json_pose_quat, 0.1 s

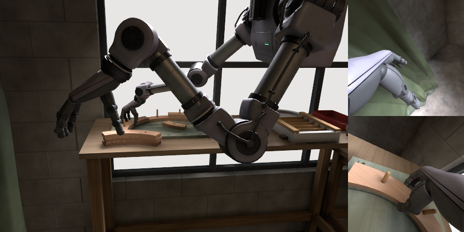R 615 -521 27, -1 0 -100, 96 -28 -1, 45, tips 15 15 124, 23 75 125, 5 75 125, -13 72 122, -33 70 109. L 529 328 291, 0 0 -100, -100 0 0, 96, tips 15 12 123, 26 -105 124, 5 -106 125, -16 -106 122, -40 -102 103. Base. Camera 340 886 493, 2 -96 -29, -100 -2 1
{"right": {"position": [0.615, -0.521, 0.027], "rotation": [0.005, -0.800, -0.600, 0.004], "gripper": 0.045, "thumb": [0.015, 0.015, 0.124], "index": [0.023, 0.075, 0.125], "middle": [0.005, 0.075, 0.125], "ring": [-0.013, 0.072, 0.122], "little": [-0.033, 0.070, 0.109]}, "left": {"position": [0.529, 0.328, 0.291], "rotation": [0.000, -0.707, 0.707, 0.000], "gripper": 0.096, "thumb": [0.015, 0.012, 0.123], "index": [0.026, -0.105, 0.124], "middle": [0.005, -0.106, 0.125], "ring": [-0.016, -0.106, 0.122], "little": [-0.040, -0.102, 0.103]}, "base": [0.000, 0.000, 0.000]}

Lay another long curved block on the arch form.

{"right": {"position": [0.615, -0.521, 0.018], "rotation": [0.003, -0.800, -0.600, 0.004], "gripper": 0.046, "index": [0.023, 0.076, 0.125], "ring": [-0.013, 0.073, 0.122], "little": [-0.032, 0.070, 0.109]}}
